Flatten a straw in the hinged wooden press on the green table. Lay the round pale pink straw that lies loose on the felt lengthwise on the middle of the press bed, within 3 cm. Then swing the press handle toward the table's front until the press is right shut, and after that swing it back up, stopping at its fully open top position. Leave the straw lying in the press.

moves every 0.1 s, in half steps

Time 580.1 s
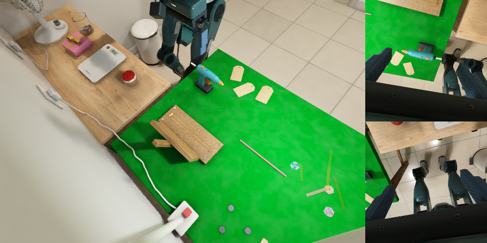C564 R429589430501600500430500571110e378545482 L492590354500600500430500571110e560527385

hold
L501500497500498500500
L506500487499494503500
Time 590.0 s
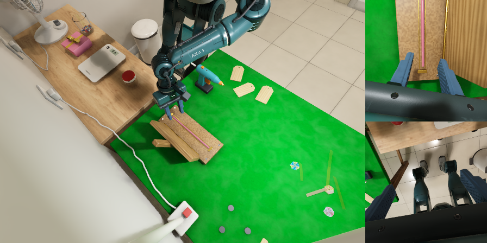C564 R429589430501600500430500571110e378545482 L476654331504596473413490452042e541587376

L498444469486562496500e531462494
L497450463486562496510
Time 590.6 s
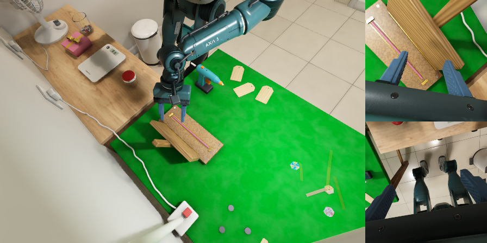C564 R429589430501600500430500571110e378546482 L475639317485591462402492518060e548578375

L490470446485562497500
L489474444486562496500
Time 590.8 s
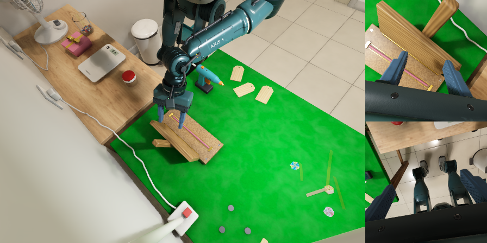C564 R429589430501600500430500571110e378546482 L474636312477589461409494540060e548577375

L481480444486562496500
L472490444487558498500
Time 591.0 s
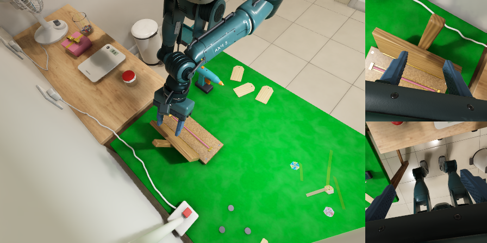C564 R429589430501600500430500571110e378546482 L472634306470588463420497559060e546577374

L462504443490538499500
L457514442
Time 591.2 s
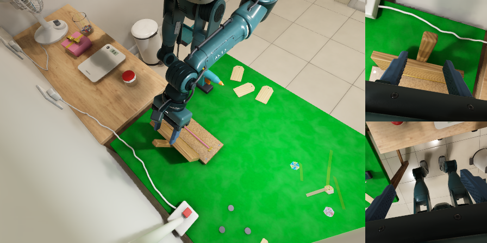C564 R429589430501600500430500571110e378546482 L468634300464587465430500571060e540579373

L460518454
L471516470
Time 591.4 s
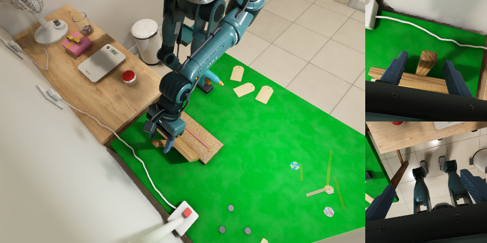C564 R429589430501600500429500571110e378546482 L464636294464587465431500572060e531580372

L485510486
hold
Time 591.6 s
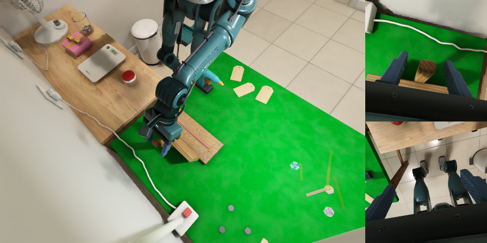C564 R429589430501600500429500571110e378546482 L462637293464587465431500572060e527581371

hold
hold
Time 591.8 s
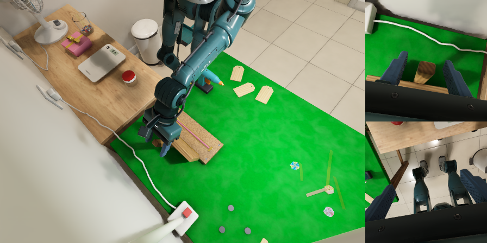C564 R429589430501600500430500571110e378546482 L462637293464586465431501572060e527581371

hold
hold
L500498500502500499470
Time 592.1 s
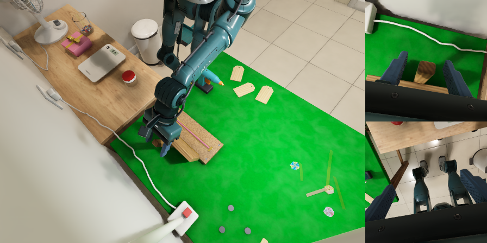C564 R429589430501600500430500571110e378546482 L462637293464587465431501572060e527581371

L500498500502500499460
L499498498500500500462
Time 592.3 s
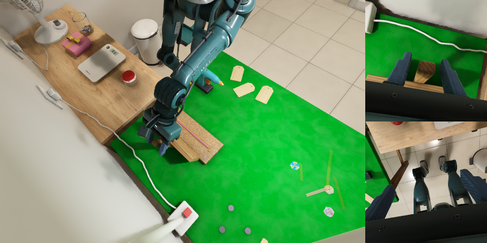C564 R429589430501600500430500571110e378546482 L462636293465587465431500572044e526581371

hold
hold
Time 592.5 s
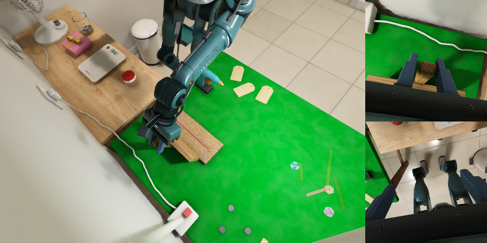C564 R429589430501600500430500571110e378546482 L462636292464587465431500572026e526581371

hold
hold
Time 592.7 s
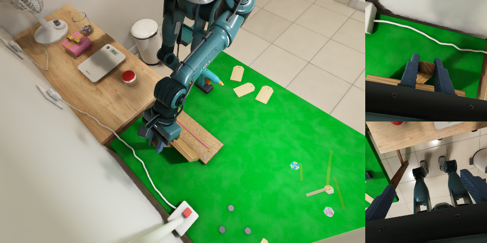C564 R429589430501600500430500571110e378546482 L461636292464587465431500572024e526581371

L504498502
L518490515503500498500
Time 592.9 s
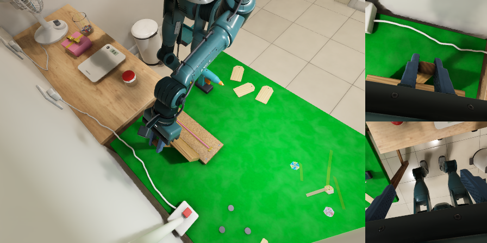C564 R429589430501600500430500571110e378546482 L462636293464587465430500572024e527581371

L535480533506500494500e550480499
L555476551510500490500
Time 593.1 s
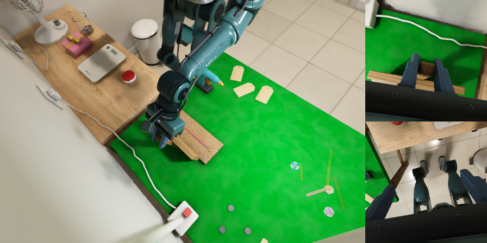C564 R429589430501600500430500571110e378546482 L466634297466588467430500572024e532579371

L568476562513500486505
L575486570516500484500
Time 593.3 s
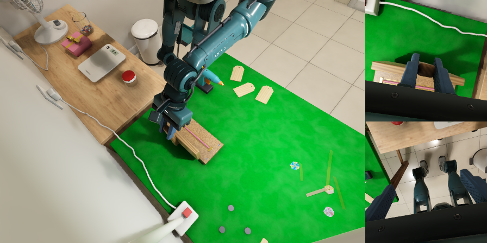C564 R429589430501600500430500571110e378545482 L473631304470591470430500572024e541576372

L579498572516500484500
L579510572516500484500
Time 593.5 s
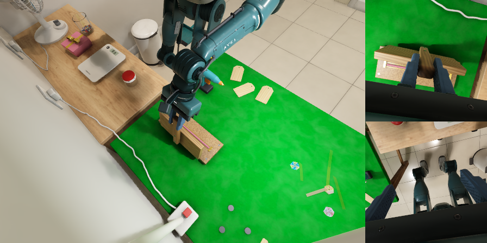C564 R429589430501600500430500571110e378546482 L480632311474593475430500572024e549574375

L578522571514500485500
L575534565513500483500
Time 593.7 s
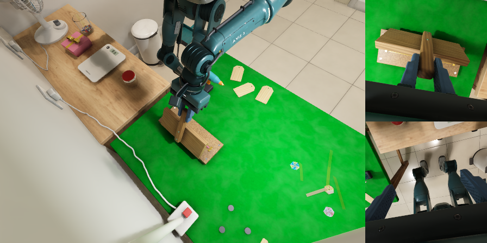C564 R429589430501600500430500571110e378546482 L488634318478595479430500572024e556572377

L574546564515500482500
L569558559516500484500
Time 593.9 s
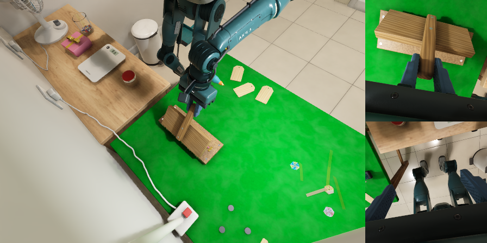C564 R429589430501600500430500571110e378546482 L495639325483597484430500572024e560569380

L564568555516502484490
L557578546513500483500
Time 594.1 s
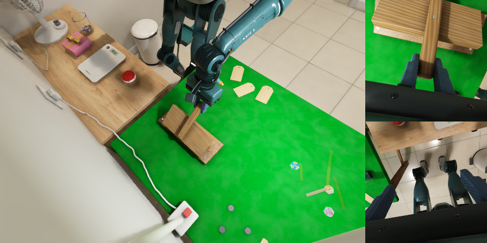C564 R429589430501600500430500571110e378545482 L500645331488599488430500572024e563569381

L551584540514500485500
L544586532514500485500
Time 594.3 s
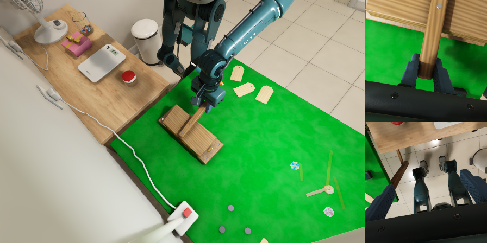C564 R429589430501600500430500571110e378545482 L505654335492599492430500572024e564569382

L535582524514500485500
L524566514509500488500
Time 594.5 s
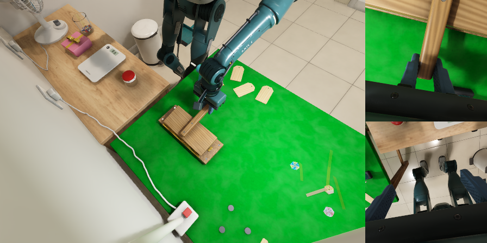C564 R429589430501600500430500571110e378545482 L507662338496600497430499572024e563572381

L517548506507502492500
L513536502505502493500e485512495
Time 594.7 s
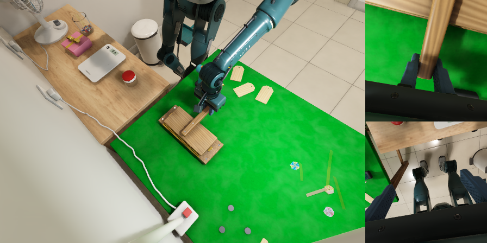C564 R429589430501600500430500571110e378545482 L508665339498600498430500572024e561575381

L512534500505502493500
L512538500
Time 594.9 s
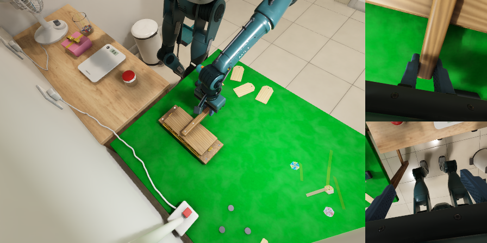C564 R429589430501600500430500571110e378545482 L508667339499600500431500572024e560575380

L511542498
L510534497
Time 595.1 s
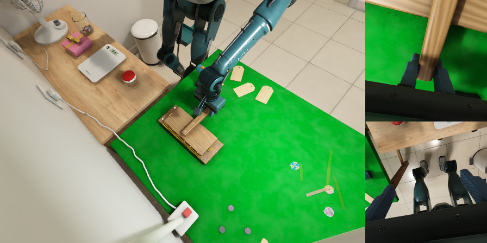C564 R429589431501600500430500571110e378545482 L508669339499600500430500572024e559576380

hold
hold
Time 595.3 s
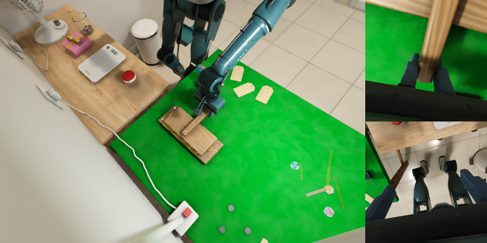C564 R429589430501600500430500571110e378546482 L508669339499600500430500572024e559577380

hold
L507498496500502500500
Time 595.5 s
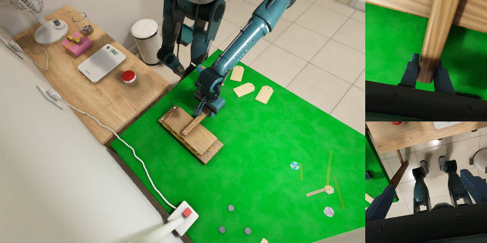C564 R429589430501600500430500571110e378546482 L508669339499600500430500572024e559577380

L502472492497502502500
L494436482492502507500
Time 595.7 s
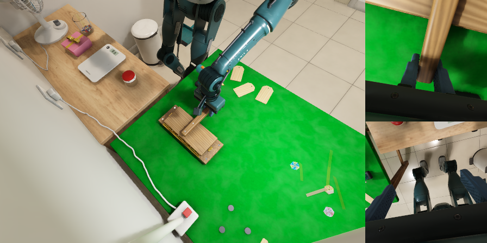C564 R429589430501600501430500571110e378546482 L508666338499600499430500572024e560576380

L482410473486502512505
L472406463485502513500
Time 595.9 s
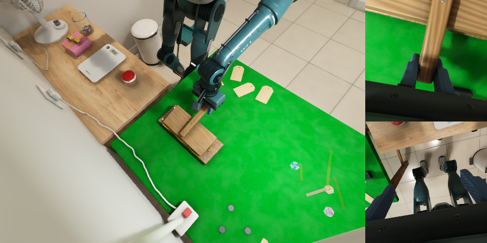C564 R429589430501600500430500571110e378546482 L505657336495600495430500572024e562572381

L465412456485502513500
L457418449485500513500
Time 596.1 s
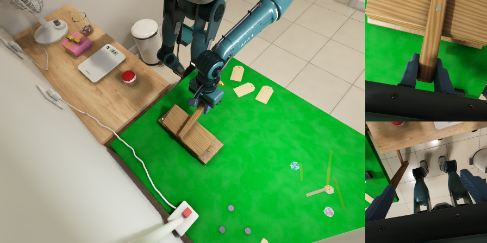C564 R429589430501600500430500571110e378545482 L501648332490599491431500572024e563570381

L451424443486500515500
L442434436484500516500
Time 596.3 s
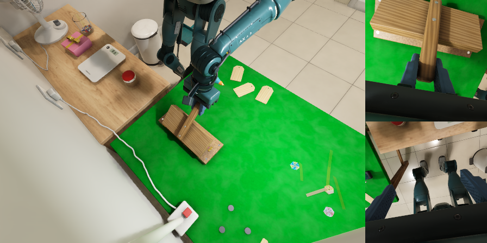C564 R429589430501600500430500571110e378545482 L495641326485598486430500572024e561570380

L438442432483500514500
L433454428485500513500
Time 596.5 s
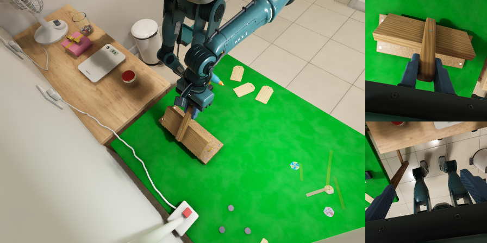C564 R429589430501600500430500571110e378545482 L489636320481597482430500572024e557571378

L429464425484500516500e444514475
L428478424486500515500
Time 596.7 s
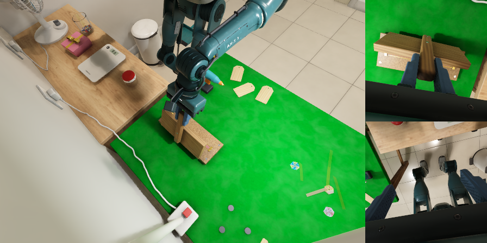C564 R429589430501600500430500571110e378545482 L482634312477595478430500572024e551573376

L427490422484500516500
L427502422484500516500
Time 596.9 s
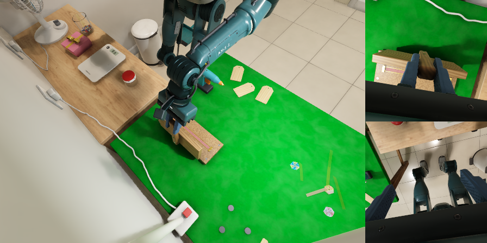C564 R429589430501600500430500571110e378545482 L474633305473592474430500572024e544576373

L431512429486500515500
L442520439487500514500
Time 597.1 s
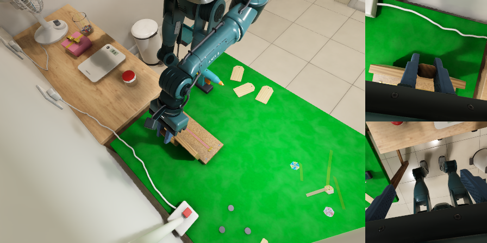C564 R429589430501600500430500571110e378545482 L467635298469590470430500572024e535578372

L453522451488500511500
L467520463491500508500
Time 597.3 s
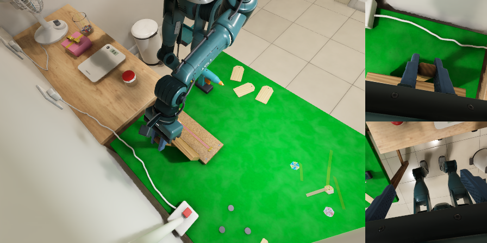C564 R429589430501600500430500571110e378545482 L462637293466588467431500572024e528580371

L476516475494500506500
L488510486
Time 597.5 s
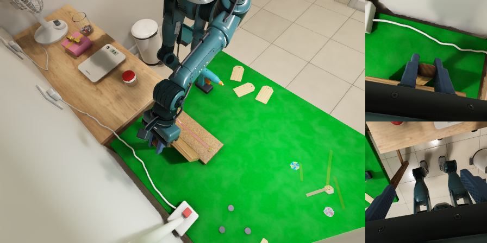C564 R429589430501600500430500571110e378545482 L461638292465587465430500572024e524581371

hold
hold
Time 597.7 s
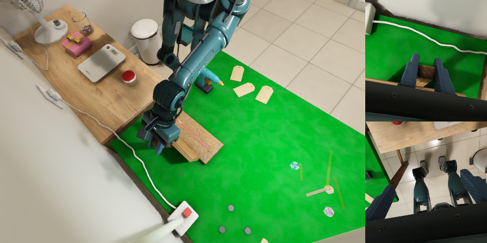C564 R429589430501600500430500571110e378545482 L460638291464587465430500572024e523581371

hold
L498502497500500500512
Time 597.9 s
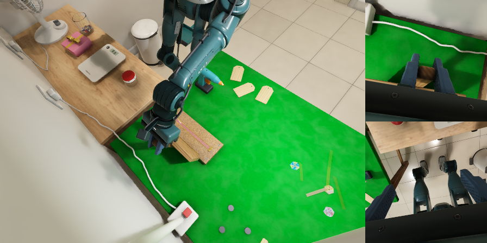C564 R429589430501600500430500571110e378546482 L460638291464587465430500572025e523581371

L500496500500500500532
L506482510
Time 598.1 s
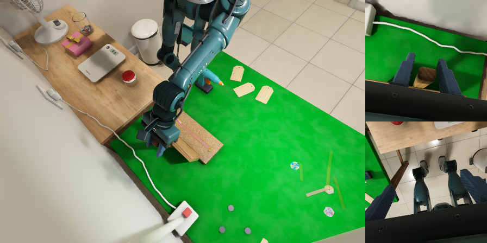C564 R429589430501600501430500571110e378546482 L460637291464587465430500572042e523581371

L516462521500500500519
L529442530
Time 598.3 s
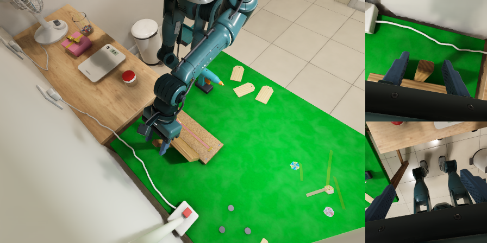C564 R429589430501600500430500571110e378546482 L463633294464586465430501572057e528580371

L537430536e578466503
L547426545e587460510
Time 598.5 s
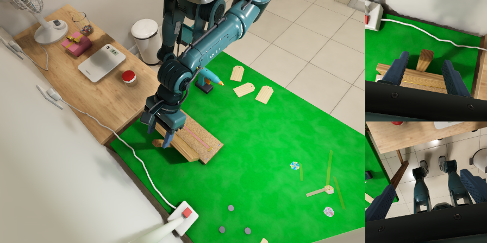C564 R429589430501600500430500571110e378546482 L467625298465587465430501572057e536577371

L552430551
L554438554
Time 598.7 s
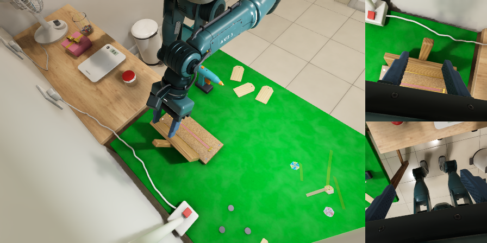C564 R429589430501600500430500571110e378545482 L473618303464586464430501572057e545573373

L552448553500502500503
L544460544
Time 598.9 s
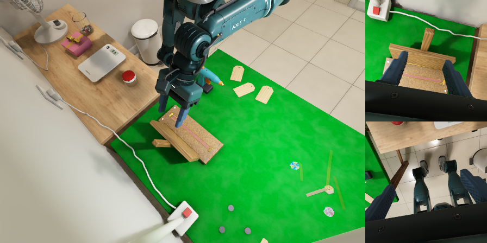C564 R429589430501600500430500571110e378545482 L478613308464586464431501572060e554569376

L530472531
L514486517
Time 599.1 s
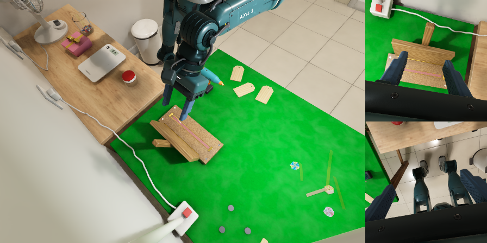C564 R429589430501600500430500571110e378545482 L481610311464586464431501572060e558567378

hold
hold
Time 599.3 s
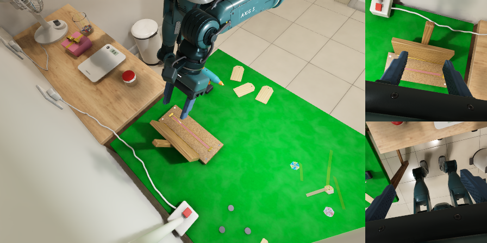C564 R429589430501600500430500571110e378545482 L481610311464586465431501572060e559566378

hold
hold
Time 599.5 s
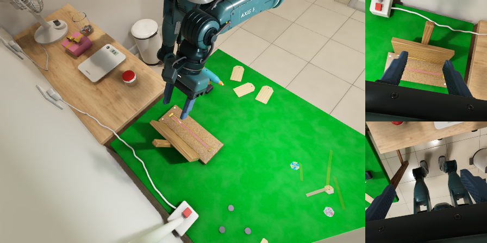C564 R429589430501600500430500571110e378545482 L481610311464587465431501572060e559566378

hold
hold
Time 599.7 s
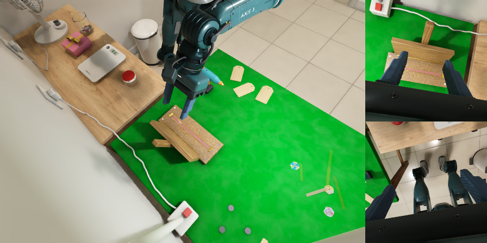C564 R429589430501600500430500571110e378545482 L481610311464587465431501572060e559566378

hold
hold
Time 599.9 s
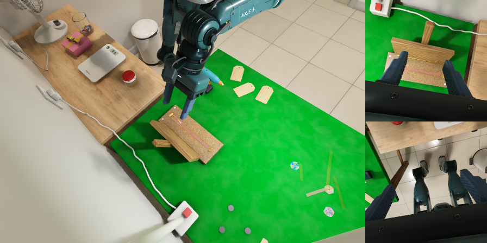C564 R429589430501600500429500571110e378545482 L481610311464587465431501572060e559566378

done
